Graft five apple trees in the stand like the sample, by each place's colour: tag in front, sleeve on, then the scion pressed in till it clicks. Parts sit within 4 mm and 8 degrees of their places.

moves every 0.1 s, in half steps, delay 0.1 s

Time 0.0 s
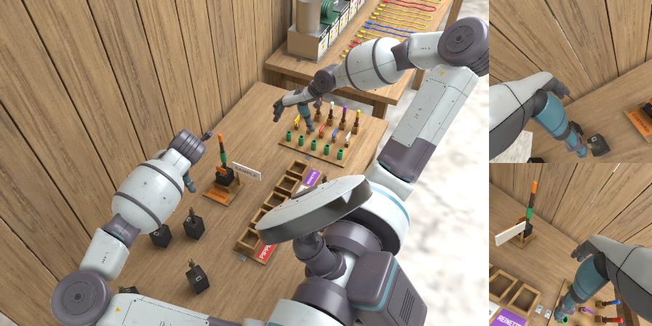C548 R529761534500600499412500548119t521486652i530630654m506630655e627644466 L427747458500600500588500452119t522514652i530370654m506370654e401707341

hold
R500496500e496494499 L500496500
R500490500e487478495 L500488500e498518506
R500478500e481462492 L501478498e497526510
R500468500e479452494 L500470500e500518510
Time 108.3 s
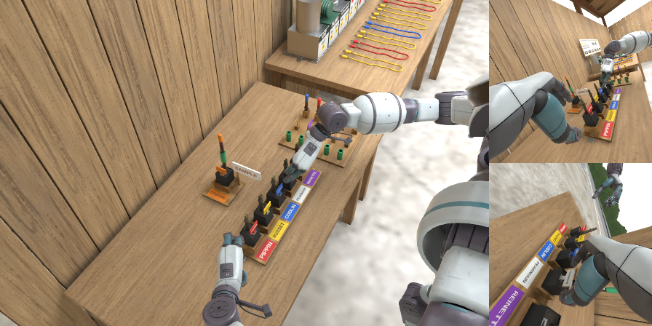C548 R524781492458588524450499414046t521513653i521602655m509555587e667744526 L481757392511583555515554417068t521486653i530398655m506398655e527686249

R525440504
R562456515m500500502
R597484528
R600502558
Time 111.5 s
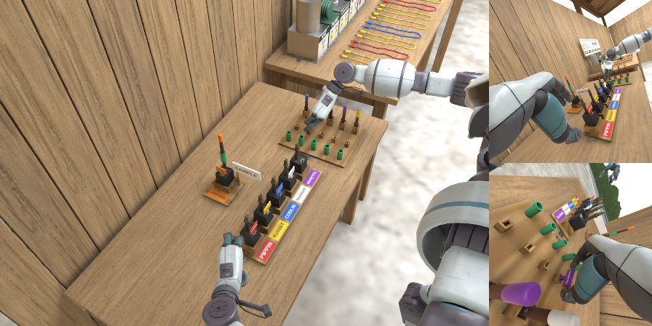C548 R550795570460588524449500414032t521522653i521594655m508554593e680730533 L481757392511583555515554417068t521486653i530398655m506398655e527686249

Rt500502500i501494500
R500502500t500499500
R499500502499500502500t501503499i501491498m500500498
Rt501511498i501488497m500499496
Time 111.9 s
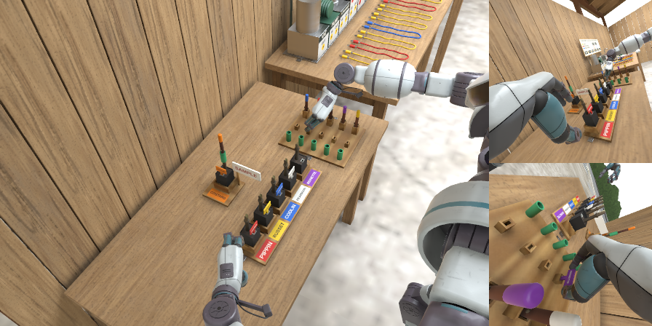C548 R549795569459588524449500414026t521525653i522588655m508554592e680730533 L481757392511583555515554417068t521486653i530398655m506398655e527687249

Rt501514497i501487497
R500498500t501515497i501487498m500500496
R500488500i502487498m500500496
R500476500m500500496
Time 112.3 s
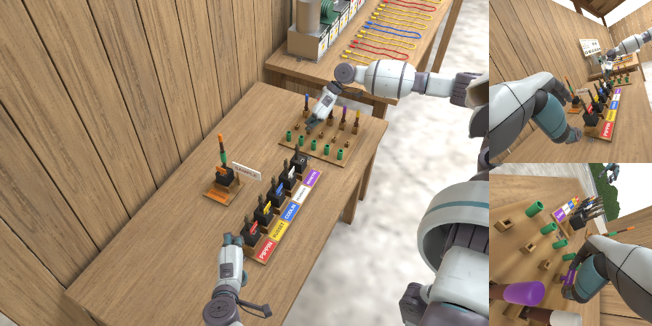C548 R549795569459588524449500414024t521527653i522587655m508554587e681730533 L481757392511583555515554417068t521486653i530398655m506398655e527686249

R500464500m500500496
R501458498
R507448485m500500496
R517444468
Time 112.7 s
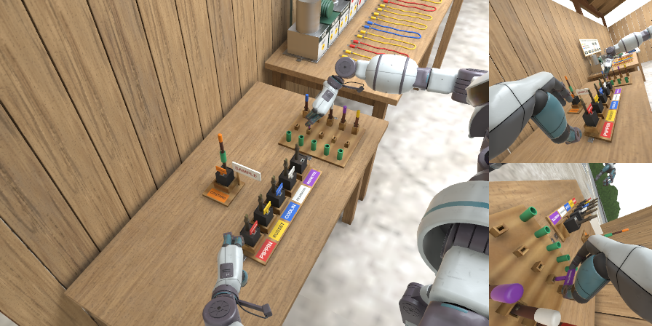C548 R550787569459588524449500414024t521527653i523588655m508554584e682728534 L481757392511583555515554417068t521486653i530398655m506398655e527686249

R534450438498500499500m500500496
R546460412e573448504
R547468395500498497500m500501498
R535472388497498498500
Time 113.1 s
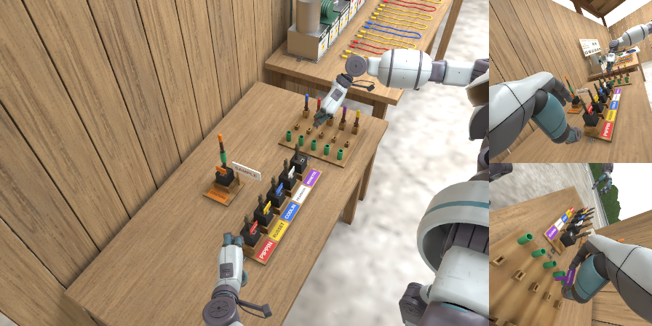C548 R558776551460589524449501414024t521527653i523588655m508554579e697716535 L481757392511582555515554417068t521486653i530398655m506398655e527687249

R507478384497498498500
R479482384497498498500
R446482394
R423482410497498498500
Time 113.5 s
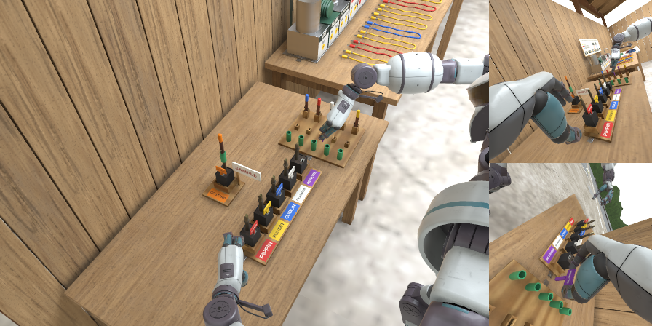C548 R555772527462589523450501414024t521527653i523588655m508555579e697717535 L482757392511583555515554417068t521486653i530398655m506398655e527687249

R414484425
R415488436497500498500
R436502455
R459514471
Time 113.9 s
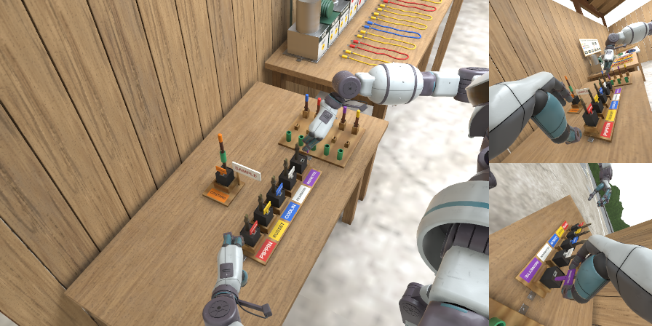C548 R540769514463591522450500413024t521527653i523588655m508555579e683727534 L481757392511583555515553417068t521486653i530398655m506398655e527686249

R483518486
R497514495
R502510501
R502506501
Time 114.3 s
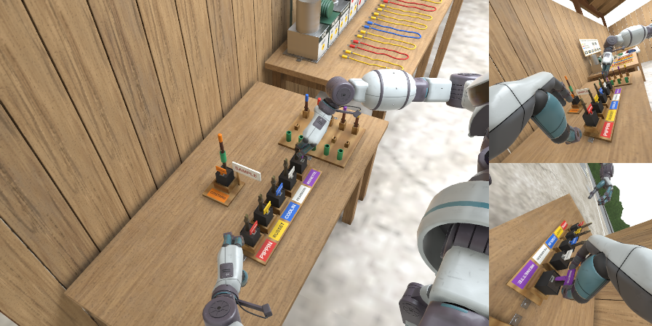C548 R536773512463591521450500413024t521527653i523588655m508555579e677731533 L481757392511583555515554417068t521486653i530398655m506398655e527686249

Rt502513498m500501500
hold
hold
R500508500
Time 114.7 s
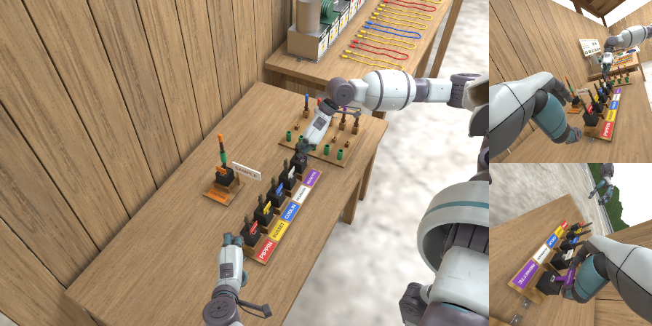C548 R536773512463590521450500413025t522526653i523587655m508556579e677731533 L481757392511583555515554417068t521486653i530398655m506398655e527686249

R501516498498500499500
R501524498
R501526498
R501526498
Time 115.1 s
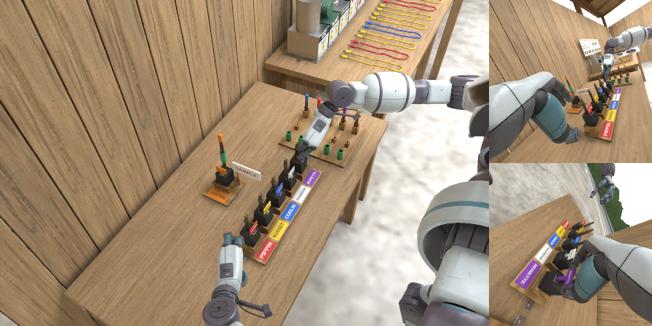C548 R536778512464591521450500413025t522526653i523587655m508556579e677733532 L481757392511583555515554417068t521486653i530398655m506398655e527686249

R500524500
R500520500
R500514500
R500506500
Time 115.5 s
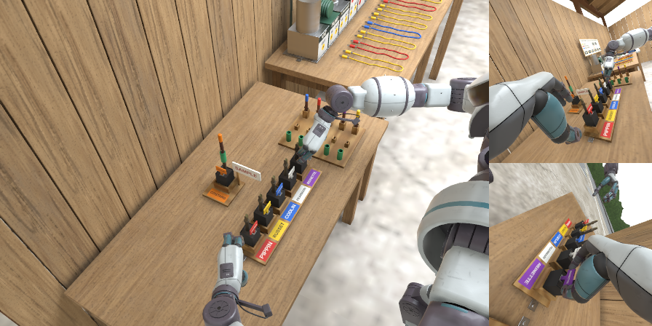C548 R536782512464591521450500413025t522526653i523587655m508556579e678734531 L481757392511583555515554417068t521486653i530398655m506398655e527686249

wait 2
Rt501507499i501493499
R500500500t501500500i500499500
Rt500499500i500501500
hold
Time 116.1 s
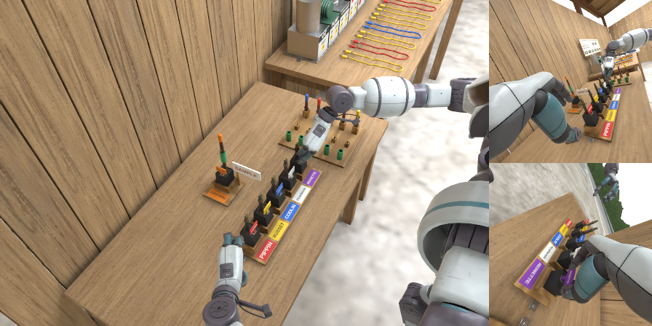C548 R536782511464591521450500413027t522525653i522589655m508556579e678734531 L481757392511583555515554417068t521486653i530398655m506398655e527687249

Rt500499500i500501500
Ri500501500
Rt500495500i499505500m500500501
Rt500494500i499508500m500499506
R500498500i499506500m500498509
R500496500t500499500m500498509
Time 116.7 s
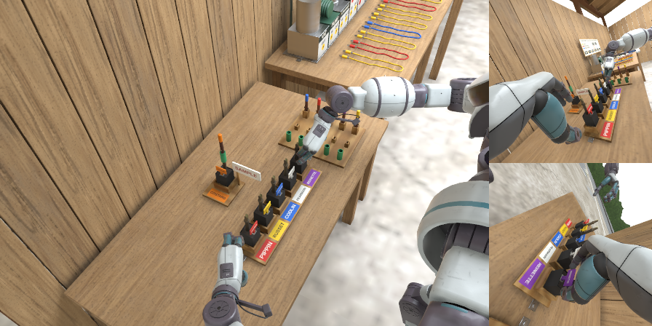C548 R536782512464591521450500413035t522520653i521595655m508555582e678734531 L481757392511583555515554417068t521486653i530398655m506398655e527686249

R500484500m500500507
R502472501m500501505
R512456507498502499500m500501504
R530452516495502493500
